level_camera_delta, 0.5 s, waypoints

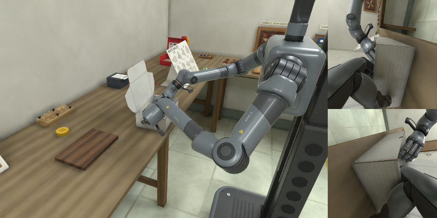R -7 590 1158, -59 77 23, -35 1 -94, 70, tips 16 3 123, 27 90 125, 6 90 124, -16 90 121. L -81 563 942, -55 68 48, -49 20 -85, 31, tips 17 -25 124, 26 -75 125, 6 -69 125, -15 -69 121. Base. Camera 1395, 1 47 88, 100 -2 0

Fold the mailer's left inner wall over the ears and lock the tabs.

R501510502502500498499t500500500i500498500m500500500r500500500 L498514507474473510498t500500500i500504499m500500500r500500500 B500500500
